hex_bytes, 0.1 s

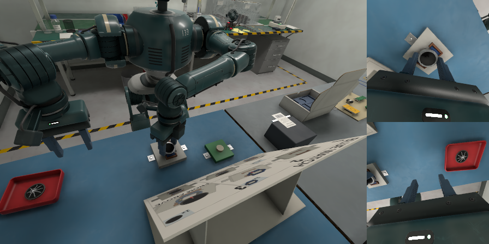R -237 348 250, 1 100 0, -91 1 -42, 53. L -10 432 337, 0 100 0, 57 0 82, 48. Base. Camera 470, 6 69 73, 100 -9 0

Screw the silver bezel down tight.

80080080080080080084A8008008008007FE962B90800800800
